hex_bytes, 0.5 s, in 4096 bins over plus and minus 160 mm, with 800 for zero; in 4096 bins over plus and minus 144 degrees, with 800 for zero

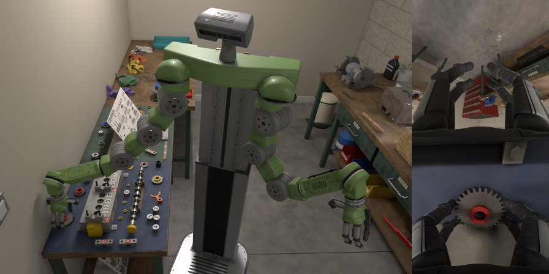R -621 1205 967, -7 100 0, 6 0 -100, 83, tips 19 -51 147, 18 48 146, -18 48 147, -18 -49 147. L 573 900 673, 27 93 -26, 70 0 71, 23, tips 19 19 147, 18 -20 146, -18 -20 147, -18 20 147. Base. Camera 2023, 3 58 81, 100 -5 0

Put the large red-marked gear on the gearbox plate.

8017FD6EA7FE7FD8087E680088A7DC8007467A78007467A68008C17A78087F97F67FE800801D19800800800800800800800800800800800800800800800
